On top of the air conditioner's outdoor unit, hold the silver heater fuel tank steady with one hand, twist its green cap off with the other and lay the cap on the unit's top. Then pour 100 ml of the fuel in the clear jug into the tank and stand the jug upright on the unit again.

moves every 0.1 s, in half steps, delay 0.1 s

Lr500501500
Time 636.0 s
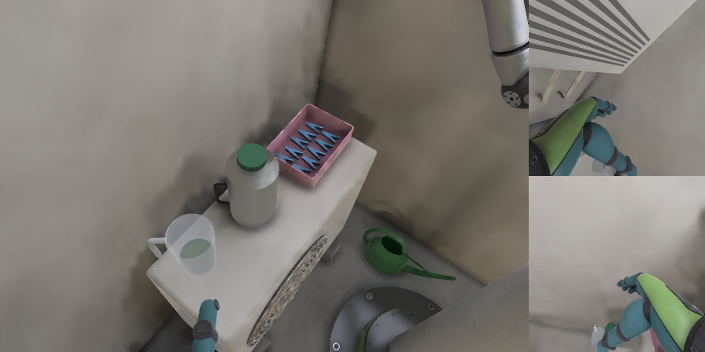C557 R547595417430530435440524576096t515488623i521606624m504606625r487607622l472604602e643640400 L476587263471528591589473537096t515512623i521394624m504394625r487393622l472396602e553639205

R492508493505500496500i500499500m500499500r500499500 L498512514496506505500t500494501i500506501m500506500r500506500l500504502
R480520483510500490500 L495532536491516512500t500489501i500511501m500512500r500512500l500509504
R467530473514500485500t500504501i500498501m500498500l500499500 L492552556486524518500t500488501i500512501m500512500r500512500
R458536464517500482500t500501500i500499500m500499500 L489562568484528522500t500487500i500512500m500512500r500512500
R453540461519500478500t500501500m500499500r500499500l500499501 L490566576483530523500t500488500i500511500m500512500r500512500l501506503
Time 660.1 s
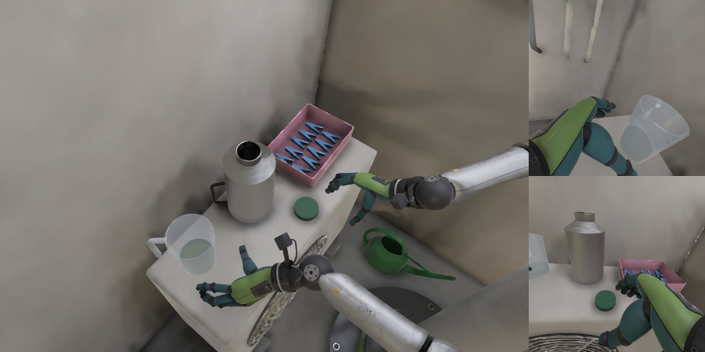C557 R550703359450585483449487585083t515498624i521596625m504596625r487596622l472597606e668659375 L477703319437553557567500574096t514522619i521385620m504386621r487389619l472393601e587666255

Lt501508493i500493492m500489492r500487489
Lt497503496i500496495m500494495r500493494
Lt497501498m500497497l500496496
L497502502t500497501i500505504m500504503r500502503l501504504
L481510514t501496505r500505504e464500499
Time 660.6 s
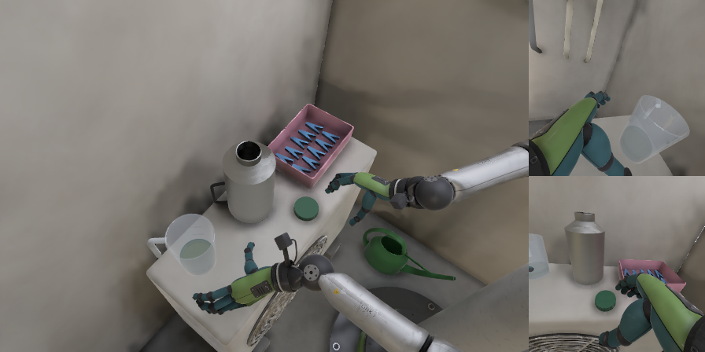C557 R550703359450585483449487585083t515498624i521596625m504596625r487596622l472597606e668659375 L477703319437553557567500574096t514536607i521370607m504370608r487370605l470379588e587666255

L462516529i500505504m500504504r500506505l501504504e427500500
L447518540t500497503i500506504m500504504r500506505l501504504e416498516
L444514545t500496503i500505504m500505504r500505504l500504504e429496539
L451508542t500496502i500504504m500505504r500505504l500504504e448494544
L464506532t500496502i500504503m500505504r500506504l500505504e465494537
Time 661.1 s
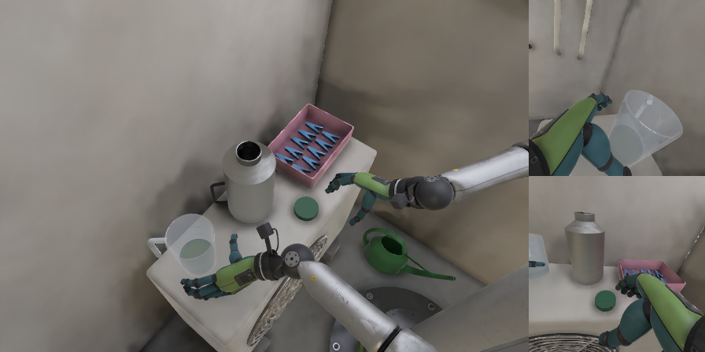C557 R550703359450585483449487585083t515498624i521596625m504596625r487596622l472597606e668659375 L467706328437552557567501574096t515531612i521379614m504377615r487378612l472385595e572665259

L474504522t500497502i500506504m500505504r500506504l500505504e475494527
L482502516i500506504m500505504r500506504l500506504
L492500509t500498501i500505503m500506503r500505503l500508505
Lt500498501i500505503m500506503r500505503l500506504
Lt500496502i500506503m500506503r500505503l500503502
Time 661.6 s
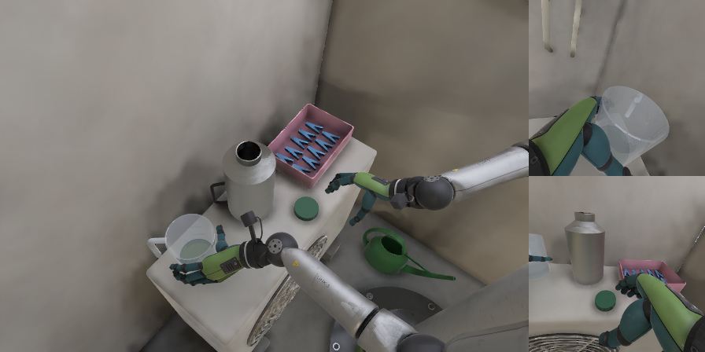C557 R550703359450585483449487585083t515498624i521596625m504596625r487596622l472597606e668659375 L460707334437553557567500574096t515526615i521386619m504385621r487386618l472395602e565664266

Lt500496503i500499500m500505503r500505503
Lt500495503i500498499m500504503r500505502l501503501
Lt500496503m500505502r500506501l501504502
Lt500496502m500505501r500505500l500502501
Lt500494503m500506500r500505500l500497499
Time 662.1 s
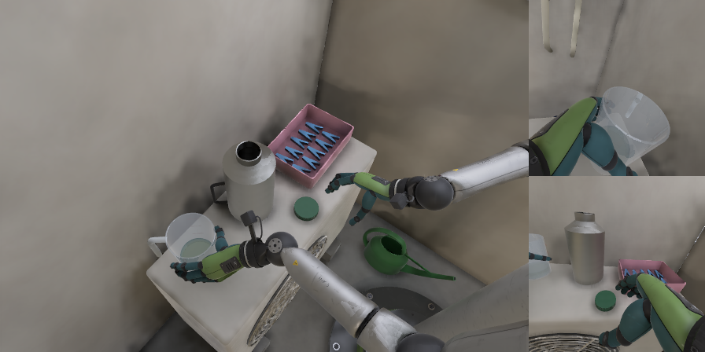C557 R550703359450585483449487585083t515498624i521596625m504596625r487596622l472597606e668659375 L460707334437553557567500574096t515519619i521387620m504393625r488394621l472401605e565664266

Lt500494503m500505500r500505500l500499499
Lm500505500r500506500l500502501
Lt501500500m500505500r500506500l500505502
Lt501493502i500505502m500503500r500497500l499497499
Lt501478504i500512504m500506501
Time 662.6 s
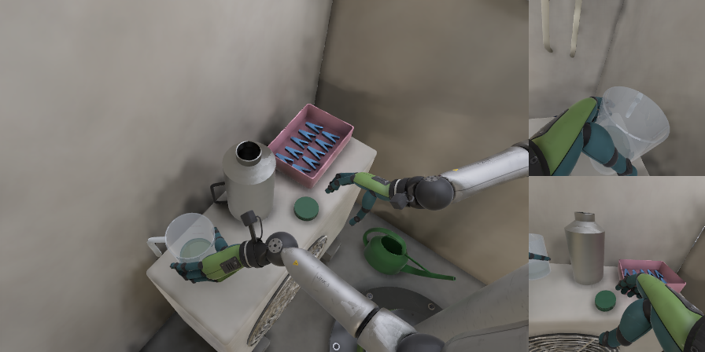C557 R550703359450585483449487585083t515498624i521596625m504596625r487596622l472597606e668659375 L460707334437553557567500574096t515514622i521387620m504399625r488402621l473404606e565664266

Lt500465504i499518505m500509501
Lt500465503i499516504m500512501r500501501
Lt500463502i500518505m500518499r500506501l500499500
Li500516505r500505501l500502501
hold
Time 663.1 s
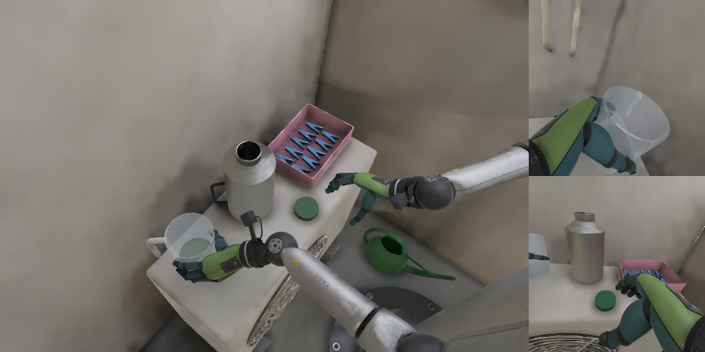C557 R550703359450585483449487585083t515498624i521596625m504596625r487596622l472597606e668659375 L460707334437553557567500574095t515507624i520395623m504399625r488400622l472400605e565664266

Lr500503500
hold
hold
hold
hold
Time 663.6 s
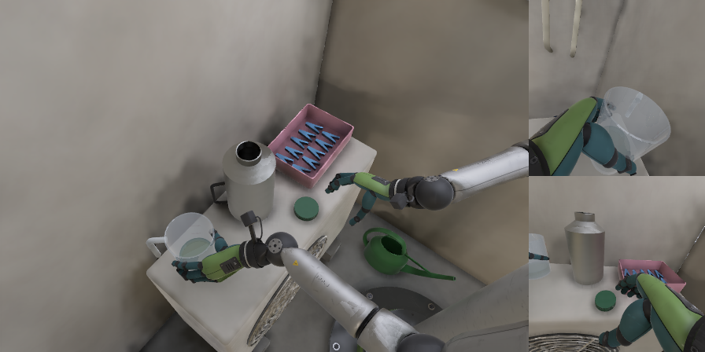C557 R550703359450585483449487585083t515498624i521596625m504596625r487596622l472597606e668659375 L460707334437552557567500574096t515509624i521394623m504401625r488402622l472403606e565664266

L501502502
Lt499462503
hold
L498502501
hold
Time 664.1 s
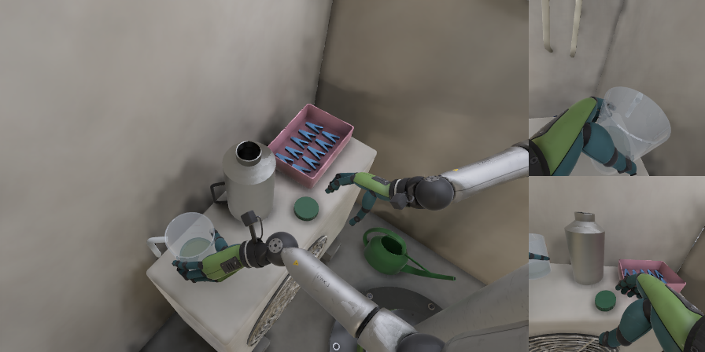C557 R550703359450585483449487585083t515498624i521596625m504596625r487596622l472597606e668659375 L460707334437552557567500574096t515509624i521394623m504401625r488403622l472403606e565664266

hold
L500496500
L499488498
L496474498
L496460498
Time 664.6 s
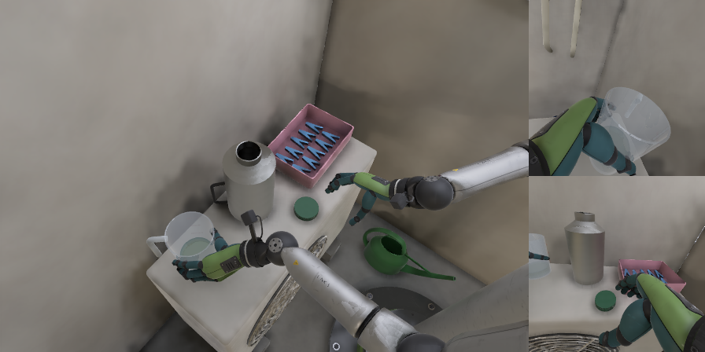C557 R550703359450585483449487585083t515498624i521596625m504596625r487596622l472597606e668659375 L460706334437553557567500574096t513509624i521394623m503401625r487402622l472403606e566664266

L496452498t501462503i500515504m501516500r501504500e490498480
L498454497e478496471
L498472497500500500500e483496480
hold
L500498500t503463503r500505501
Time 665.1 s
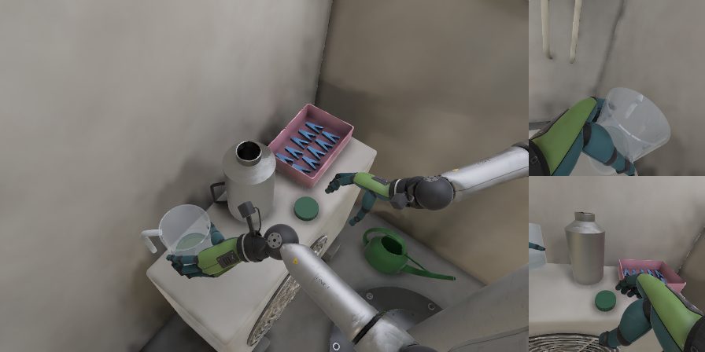C557 R550703359450585483449487585083t515498624i521596625m504596625r487596622l472597606e668659375 L459696333437553557567500574096t512509624i521394623m503400625r487402622l472403606e563664261

hold
L500494503
L504472515496502505500e484496492
L511446527494504512500e477494493
L513426538490504517500e476494498
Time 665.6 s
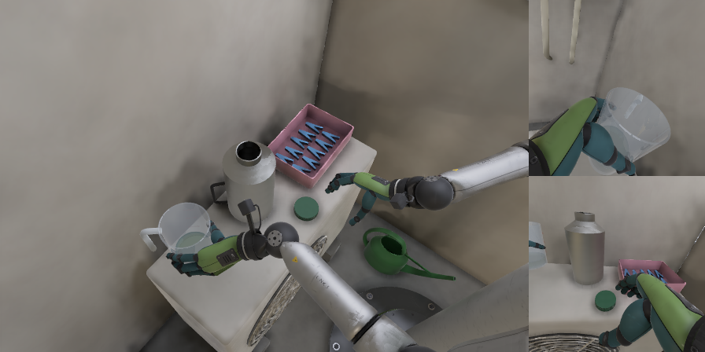C557 R550703359450585483449487585083t515498624i521596625m504596625r487596622l472597606e668659375 L460694334437553557567502574096t513509624i521394623m503401625r487403622l472403606e562664261

L517418545489504518500e475494507
L517416545486506521500e473492511
L518420544483506523500e478494514
L518434537479504526500
L517446530478502527500
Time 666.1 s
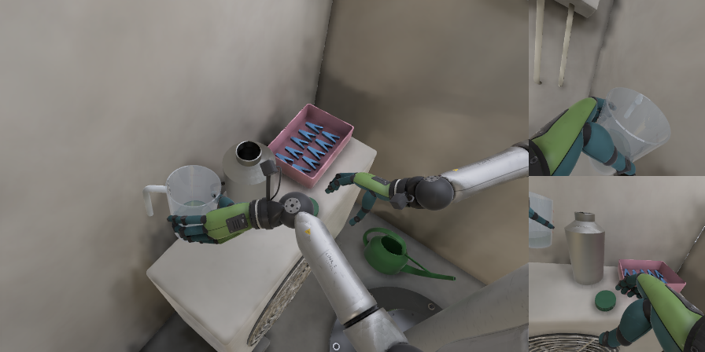C557 R550703359450585483449487585083t515498624i521596625m504596625r487596622l472597606e668659375 L464673345430548553568523569096t513509624i521394623m503401625r487403622l472403606e555662262

L517462522475502527500t503463503i499514504r500504501
L514472519475502527500
L514476515475500527500
L514478515475500527500m502516500r501502500
L516480515474500525500e499498508
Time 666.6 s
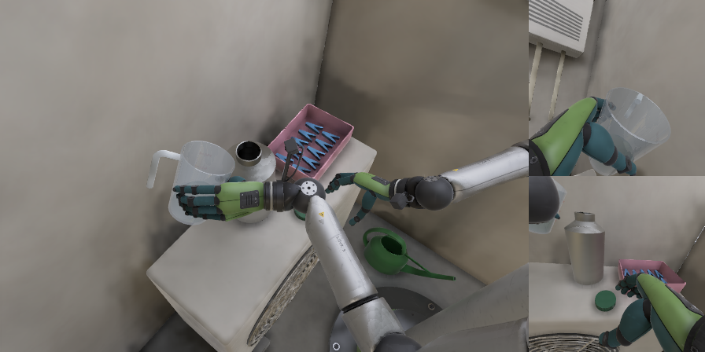C557 R550703359450585483449487585083t515498624i521596625m504596625r487596622l472597606e668659375 L468662351420540544559554560096t515509624i520393623m503401625r487403622l472403606e553661265

L516480518474500525500
L519482518477502525500
L516484518477502525500
L515488516479500521500t500464503r500503501
L512490513482500519500
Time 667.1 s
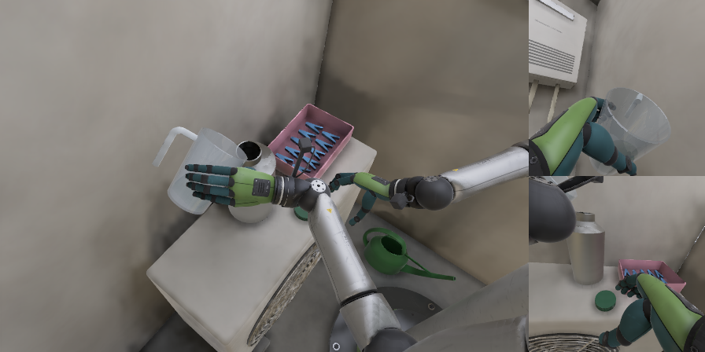C557 R550703359450585483449487585083t515498624i521596625m504596625r487596622l472597606e668659375 L472657355411529536544579544096t515509624i521393623m504401626r487403622l472403606e552660267

L509492508487500512500
L506494505492500509500
L504496505495500506500
L501498502
hold
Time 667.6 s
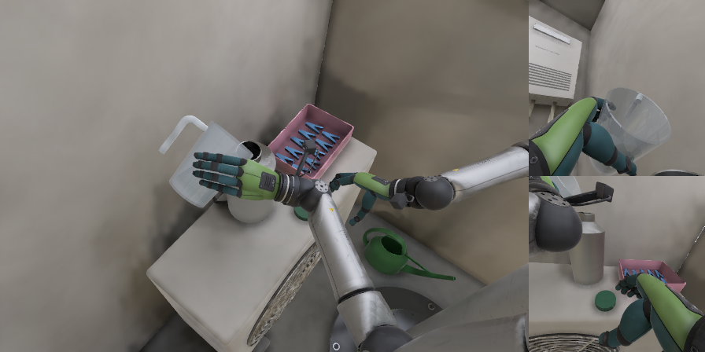C557 R550703359450585483449487585083t515498624i521596625m504596625r487596622l472597606e668659375 L475655357408523532534588534096t515510624i521393623m504401626r487403623l472403606e550660268

hold
hold
hold
hold
L499498498
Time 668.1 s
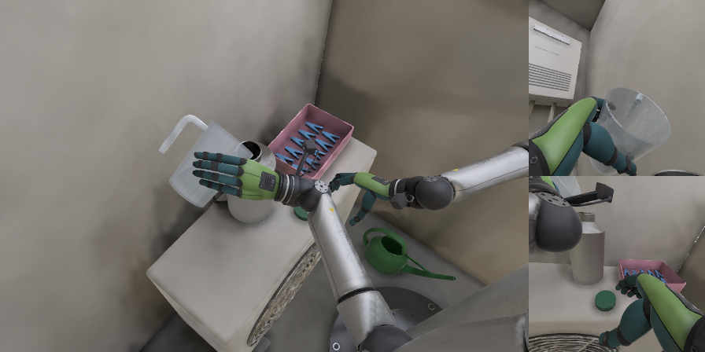C557 R550703359450585483449487585083t515498624i521596625m504596625r487596622l472597606e668659375 L474655357408523532534588534096t515510624i521393623m504401626r487403623l472403606e550660268

hold
hold
hold
Lt499464503i500514504r500502500
hold
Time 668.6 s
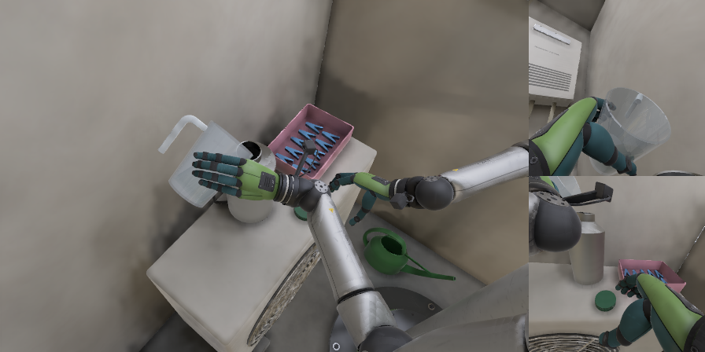C557 R550703359450585483449487585083t515498624i521596625m504596625r487596622l472597606e668659375 L474655357408523532534588534096t515510624i521393623m504401626r487403623l472403606e550660268

hold
hold
hold
hold
hold
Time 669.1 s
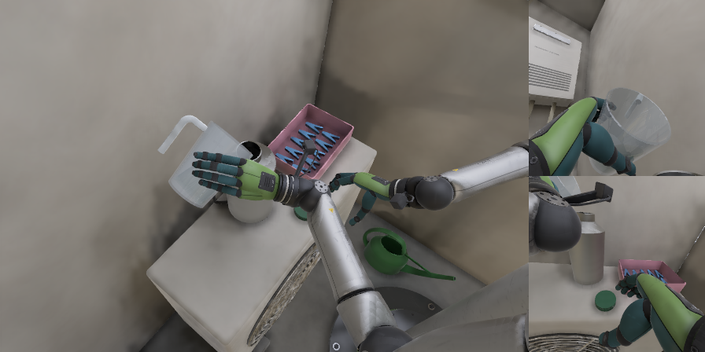C557 R550703359450585483449487585083t515498624i521596625m504596625r487596622l472597606e668659375 L474655357408523532534588534096t514510624i521393623m504401626r487403623l472403606e550660268

hold
L502500499t501465503i499513503
L506502498495498504500
L510506497489496508500
L510502503486498511500
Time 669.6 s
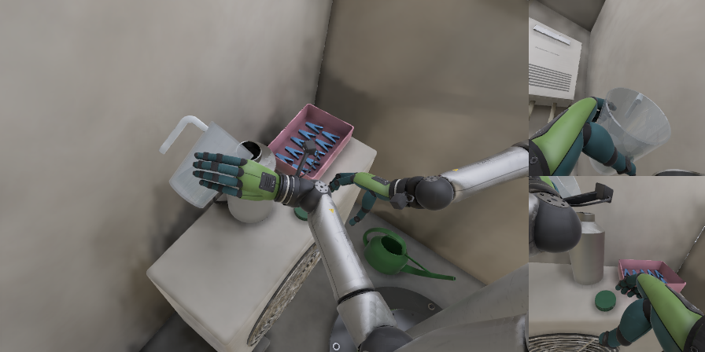C557 R550703359450585483449487585083t515498624i521596625m504596625r487596622l472597606e668659375 L475655357408522531533588533096t514509624i521395624m504401626r487403622l472403606e550660268

L508496507485500514500i499510503r501503501
L505494506485500516500
L506494505485500516500
L505492504487500512500t502459503i500519505m500513500r500501500
L502492503488500511500
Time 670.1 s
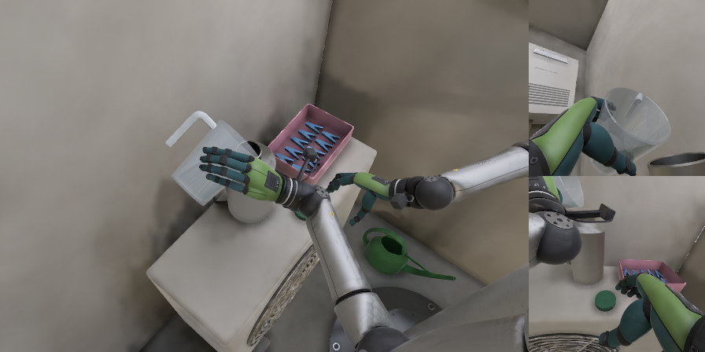C557 R550703359450585483449487585083t515498624i521596625m504596625r487596622l472597606e668659375 L477655358405514528521596521096t514509624i520394623m504401626r488403623l472403606e548659267

L501494502
L501496502497500502500
L501498502498500501500
L500498500
L500498500500500503500
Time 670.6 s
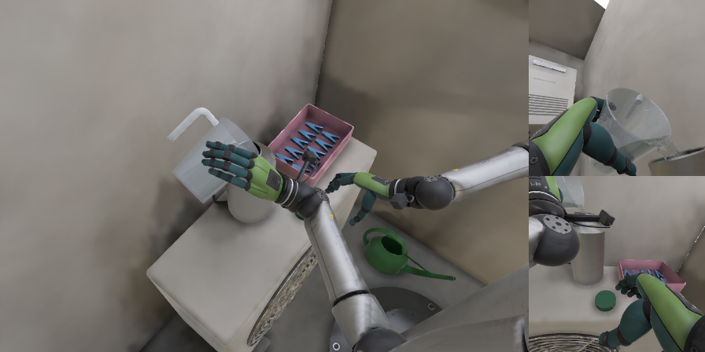C557 R550703359450585483449487585083t515498624i521596625m504596625r487596622l472597606e668659375 L477653358404511527515598515096t514510624i521393624m503402626r487403623l472403606e547659267

hold
L501498502498500501500
L501496502498500501500
L500496500497500502500
hold
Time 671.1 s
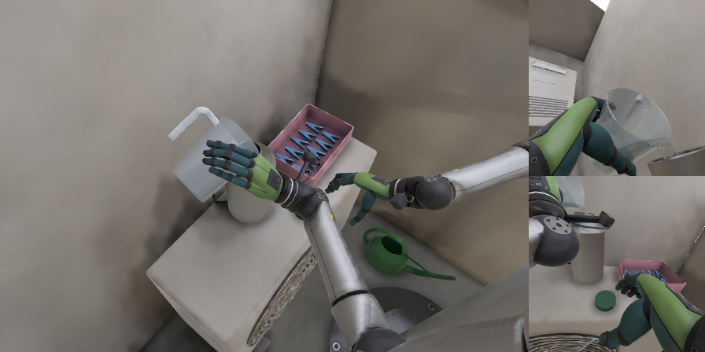C557 R550703359450585483449487585083t515498624i521596625m504596625r487596622l472597606e668659375 L477653359404510527514598514096t514510624i521393624m503402626r487403623l472403606e547658267

hold
L503498500498500501500
hold
L501498502500500503500
hold
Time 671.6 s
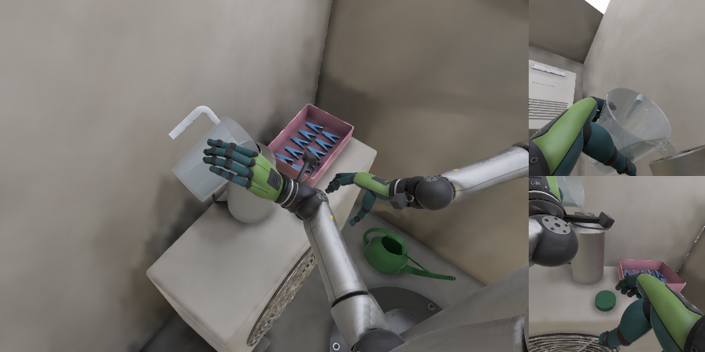C557 R550703359450585483449487585083t515498624i521596625m504596625r487596622l472597606e668659375 L478652358404509527513598512096t514510624i521393624m503402626r487403623l472403606e547658266

L500498500498500501500
hold
L500498500498500501500
L501498502
L501498502498500501500
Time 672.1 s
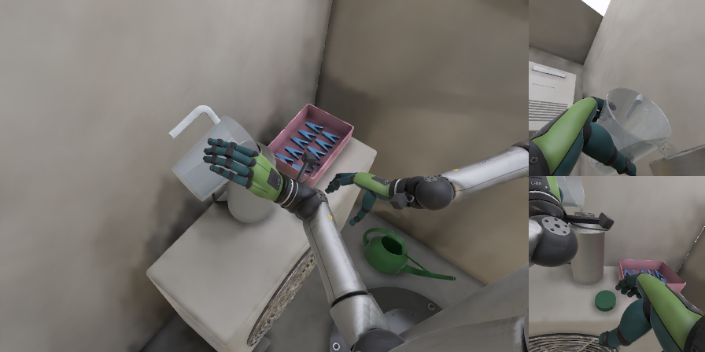C557 R550703359450585483449487585083t515498624i521596625m504596625r487596622l472597606e668659375 L478652359404508526512599512096t514510624i521393623m503402626r487403623l472403606e546658266

L501498502498500501500
L500498500
L500498500500500503500
L500498500498500504500
hold
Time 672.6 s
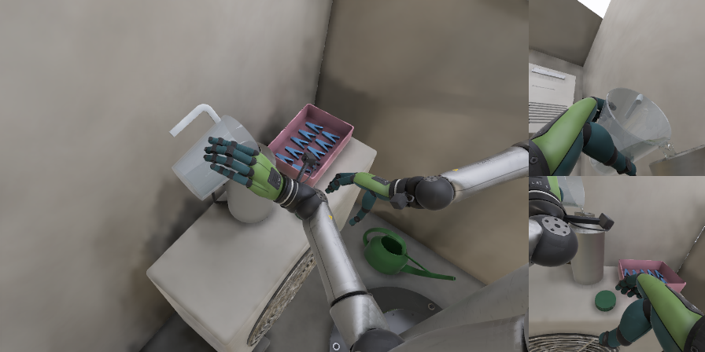C557 R550703359450585483449487585083t515498624i521596625m504596625r487596622l472597606e668659375 L478652359404507526510599511096t514510624i521393623m503402626r487403623l472403606e546658266

hold
L503498500498500501500
hold
hold
hold
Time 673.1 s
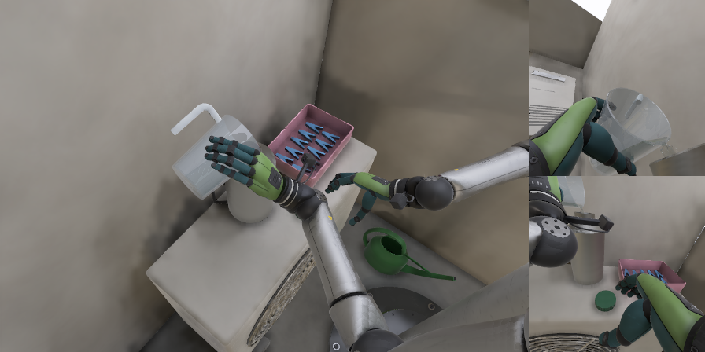C557 R550703359450585483449487585083t515498624i521596625m504596625r487596622l472597606e668659375 L478651359404506526509599509096t514510624i521393623m503402626r487403623l472403606e546658266

hold
hold
L499502498505500496500
L496506498507500492500
L495510496512500489500
